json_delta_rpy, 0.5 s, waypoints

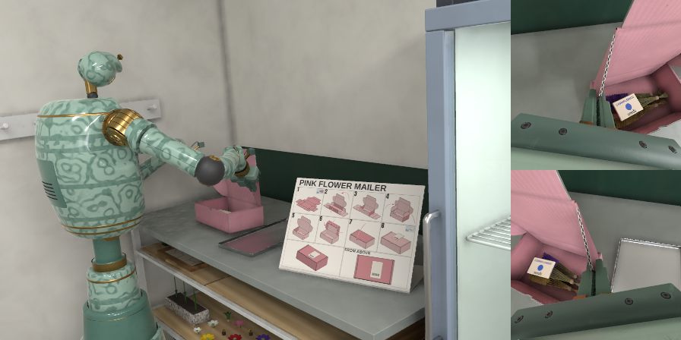R 524 -237 170, 60 31 -74, 46 -89 0, 2. L 535 70 171, 58 -34 -74, -51 -86 -1, 2. Base. Camera -663 -1779 635, 60 77 -20, 77 -63 -9

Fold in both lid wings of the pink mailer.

{"right": {"position": {"x": 5.7, "y": 30.0, "z": -8.4}, "rotation": {"roll": 3.6, "pitch": -3.7, "yaw": -29.6}, "grip": 0.00}, "left": {"position": {"x": 3.6, "y": -30.1, "z": -8.8}, "rotation": {"roll": -3.3, "pitch": -3.7, "yaw": 29.5}, "grip": 0.00}, "base": {"forward": -0.1, "left": 0.0, "turn_left": 0.0}}
